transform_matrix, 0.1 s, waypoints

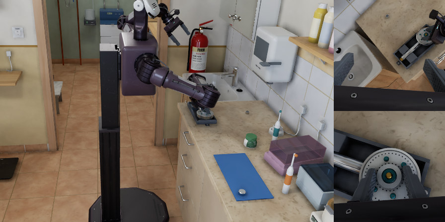R 459 71 64, 56 25 -79, 41 -91 0, 43. L 338 272 447, 64 -22 -73, -64 -68 -36, 110. Base. Camera -139 -1762 997, 17 88 -45, 98 -17 5
right matrix: 0.722 0.411 0.557 0.459 0.327 -0.912 0.249 0.071 0.610 0.002 -0.792 0.064; gripper: 0.043
left matrix: 0.423 -0.637 0.644 0.338 -0.696 -0.683 -0.219 0.272 0.580 -0.356 -0.733 0.447; gripper: 0.110
base: 0.000 0.000 0.000

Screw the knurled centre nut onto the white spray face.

right matrix: 0.728 0.402 0.556 0.459 0.321 -0.916 0.242 0.071 0.606 0.002 -0.795 0.071
left matrix: 0.422 -0.637 0.645 0.337 -0.697 -0.683 -0.218 0.273 0.580 -0.358 -0.732 0.447
base: 0.000 0.001 0.001
